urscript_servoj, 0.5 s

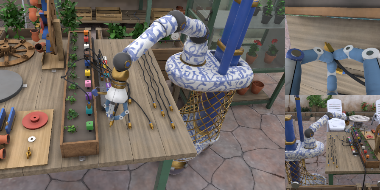R joints -40 57 -8 55 19 51 146, 600 438 61, 17 30 -94, -46 -82 -34, 3, tips 0 -7 129, 10 5 132, -10 4 133. Torso joints 492. Base. Camera 705 1171 805, -23 -74 -63, -97 22 9
servoj([-0.6946, 0.9963, -0.1386, 0.9655, 0.3276, 0.8832, 2.5538])
rq_move(249)
set_thumb([0.000, -0.007, 0.129])
set_index([0.010, 0.005, 0.132])
set_middle([-0.010, 0.004, 0.133])
set_torso([0.492])
set_base([0.000, 0.000, 0.0000])

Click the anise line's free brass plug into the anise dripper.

servoj([-0.5605, 0.9089, 0.0513, 1.3312, 0.4622, 0.4451, 2.2959])
rq_move(255)
set_thumb([0.000, -0.003, 0.127])
set_index([-0.001, 0.000, 0.124])
set_middle([0.002, -0.001, 0.124])
